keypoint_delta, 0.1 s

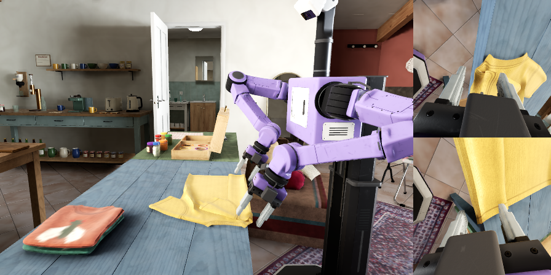R 162 377 1136, -49 87 4, -87 -49 8, 58. L 129 377 751, -49 87 4, -87 -49 7, 58. Base. Camera 1197, 0 19 98, 100 0 0

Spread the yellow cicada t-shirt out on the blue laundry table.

R500498500502501500502502500 L500498500501502499502500499 B500500500
